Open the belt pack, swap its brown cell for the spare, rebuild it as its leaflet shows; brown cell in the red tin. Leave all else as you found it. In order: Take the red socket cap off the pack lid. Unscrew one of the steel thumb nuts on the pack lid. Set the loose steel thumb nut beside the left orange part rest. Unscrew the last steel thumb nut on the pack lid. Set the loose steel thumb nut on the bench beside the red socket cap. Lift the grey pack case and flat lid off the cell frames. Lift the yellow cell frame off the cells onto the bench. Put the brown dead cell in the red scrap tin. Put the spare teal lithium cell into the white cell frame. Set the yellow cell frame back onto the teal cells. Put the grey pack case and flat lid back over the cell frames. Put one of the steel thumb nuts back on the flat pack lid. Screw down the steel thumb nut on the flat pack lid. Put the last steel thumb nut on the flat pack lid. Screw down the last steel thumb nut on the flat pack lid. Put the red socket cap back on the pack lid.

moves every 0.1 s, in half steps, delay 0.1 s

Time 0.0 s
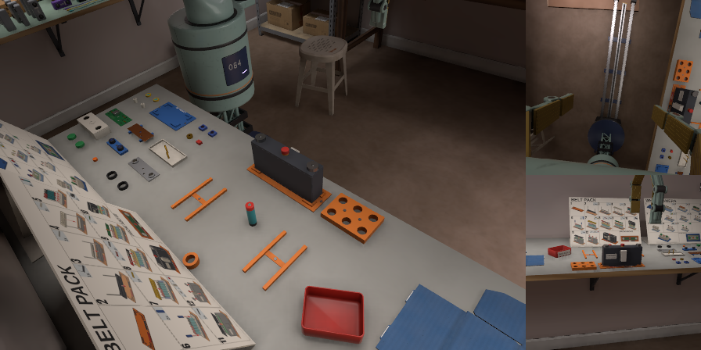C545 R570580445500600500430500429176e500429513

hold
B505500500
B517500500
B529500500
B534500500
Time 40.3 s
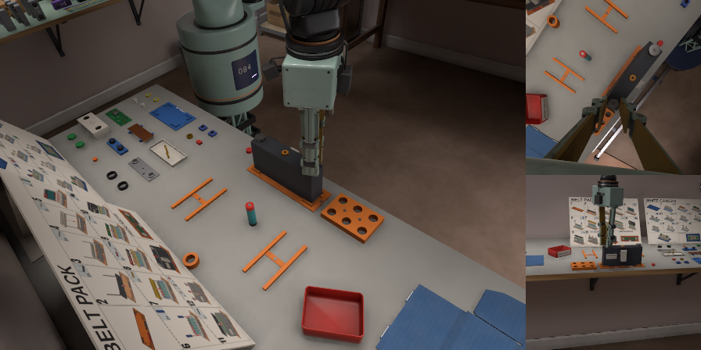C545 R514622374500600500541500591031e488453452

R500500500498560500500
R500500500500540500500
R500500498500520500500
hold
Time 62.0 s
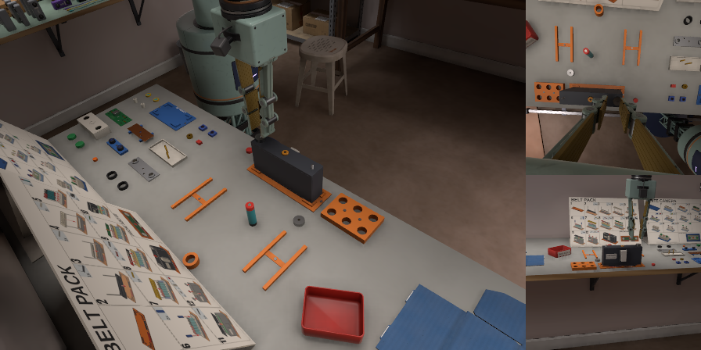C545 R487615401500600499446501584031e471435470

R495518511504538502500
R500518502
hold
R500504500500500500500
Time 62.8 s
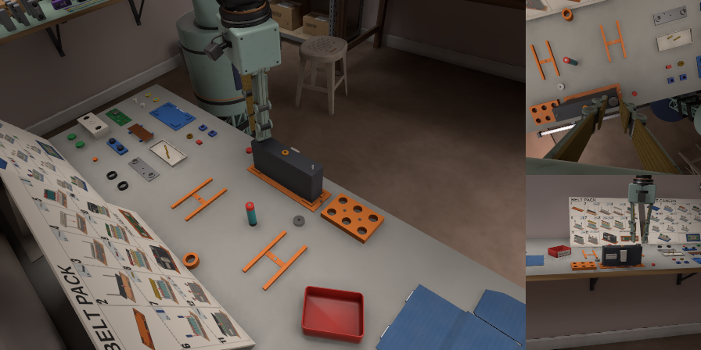C545 R487619402500600500461500592031e472437467

R498530500500500500480
R498524500
hold
R500498500
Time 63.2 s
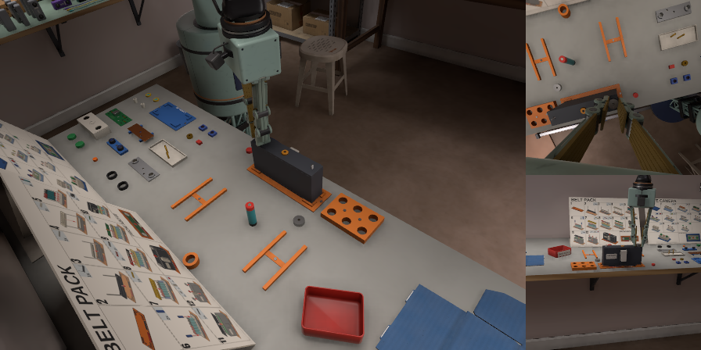C545 R486623402500600500461500592023e472439464

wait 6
R500496500
hold
hold
R500496500500464500500
R500496500500430500500
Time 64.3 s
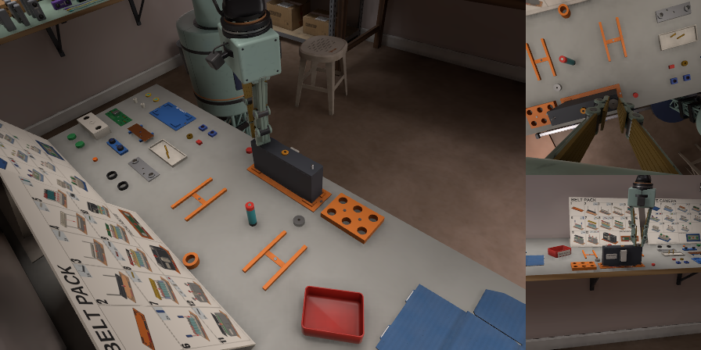C545 R486623402500600500458500591022e472439464

R500496500500420500500
R500496500500420500500
R500498500500420500500
R498498500500420498500
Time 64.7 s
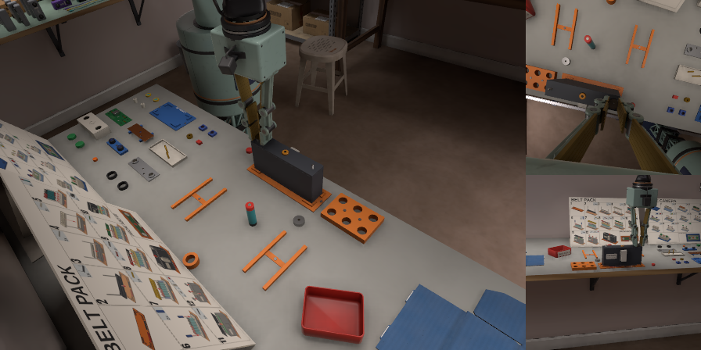C545 R486623402500600501417499556022e472439464

R498498500500420498500
R500496500500420500500
R500496502498420500500
R500496502498420500500
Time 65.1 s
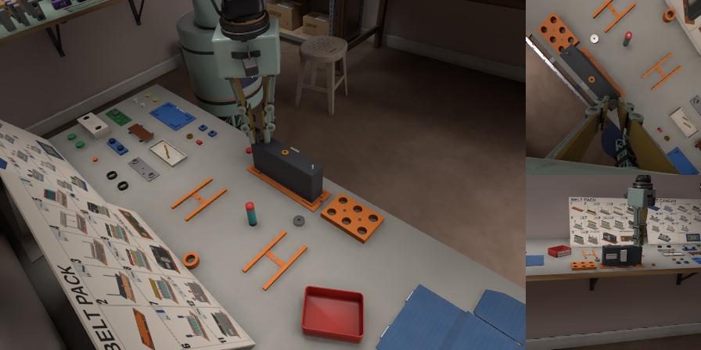C545 R486623402500600500401500490022e472439464

R500496500500420500500
R500496500502420500500
R500498500500420500500
R498498500500420500500
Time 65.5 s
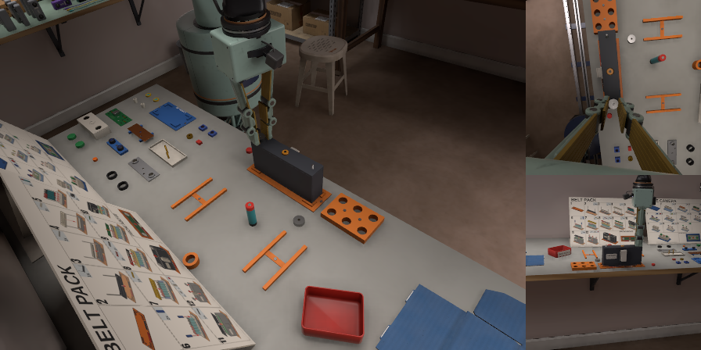C545 R486623402500600500425500434022e472439464

R500496500500420500500
R500496500500420500500
R500498500500420500500
R500498500500420500500
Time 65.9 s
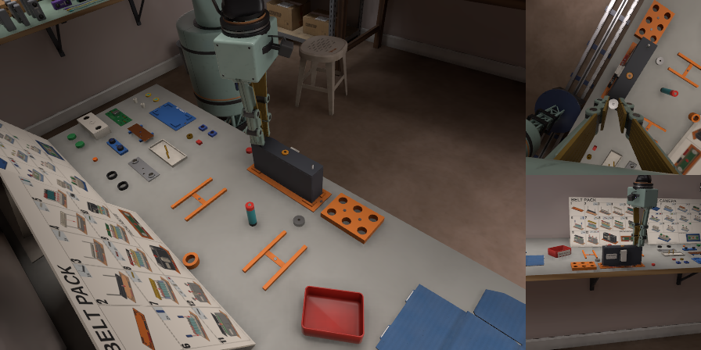C545 R486623402500600500478500402022e472439464

R500498500500420500500
R500498500500420500500
R500498500500420500500
R500498500500420500500
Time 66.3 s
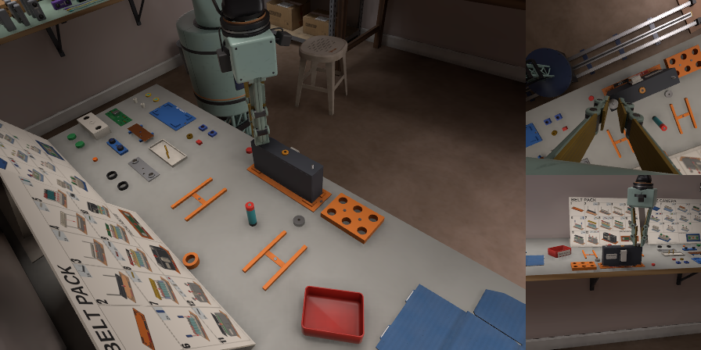C545 R486623402500600500539500408022e472439464

R500496500500420500500
R500496500500420500500
R500498500500420500500
R500498500500424500500
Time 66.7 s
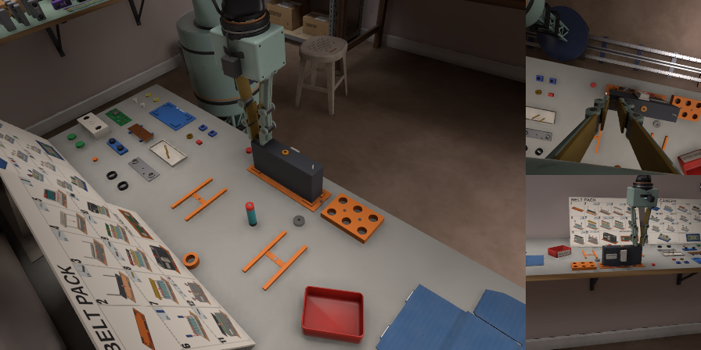C545 R486623402500600500585500448022e472439464

R500498500500442500500
R500498500500464500510
R500498500500484500509
hold
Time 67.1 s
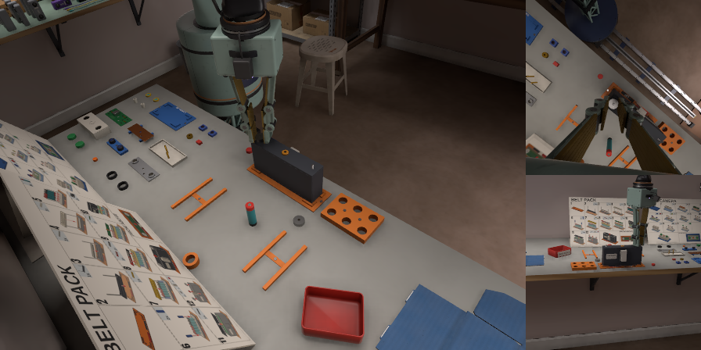C545 R486623402500600500598500482022e472439464

hold
R500500500500506500500
R500500500500534500500
R500500502500564500500
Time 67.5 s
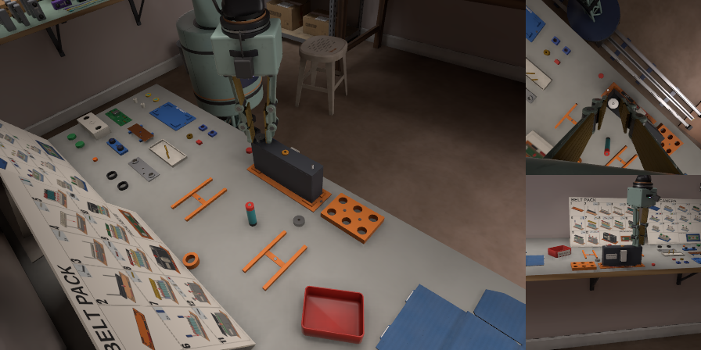C545 R486623402500600500598500482031e472439464

R500500502500578500500
R500500500500580500500
R500500498500580500500
R500500500500578500500
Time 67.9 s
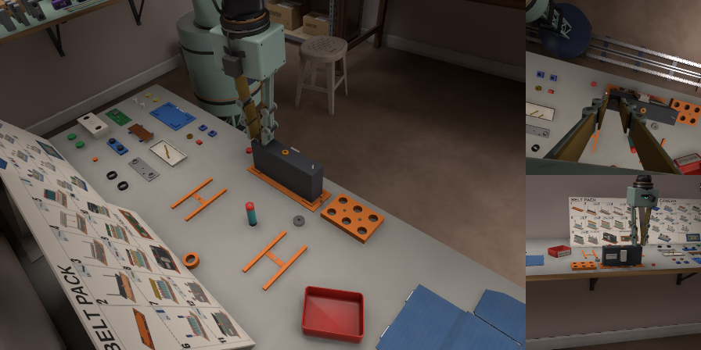C545 R486623402500600500569500428031e472439465

R500500500500578502500
R500500500500580502500
R500500500500580500500
R498500500500578500500
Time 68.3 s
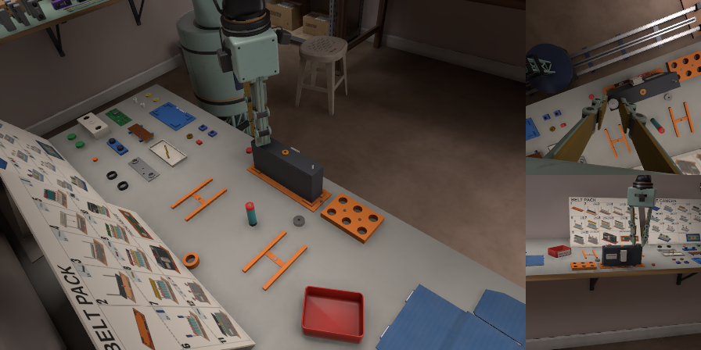C545 R486623402500600500515500401031e472439465

R500500500500578500500
R502500500500580500500
R500500500500580500500
R500500500500578500500
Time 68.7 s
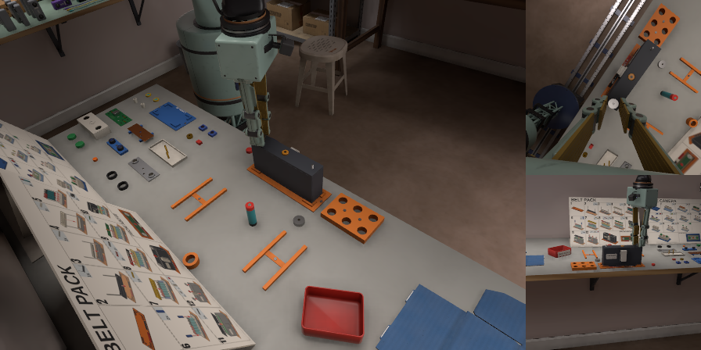C545 R486623402500600500455500411031e472439465

R500500500500578500500
R500500500500580500500
R500500500500580500500
R500500500500578500500
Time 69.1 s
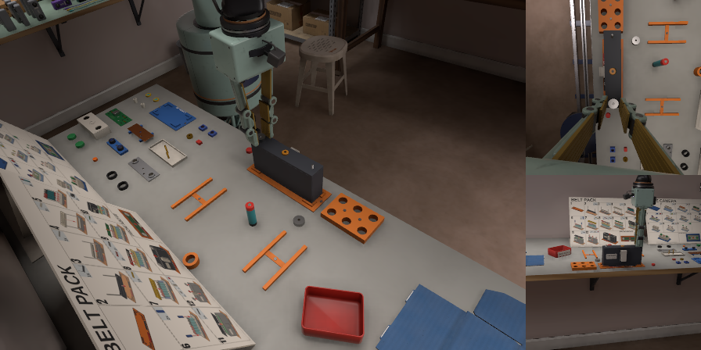C545 R486623402500600500416500446031e472439465

R500500500500578500500
R500500500500580500500
R500500500500580500500
R500500500500578500500
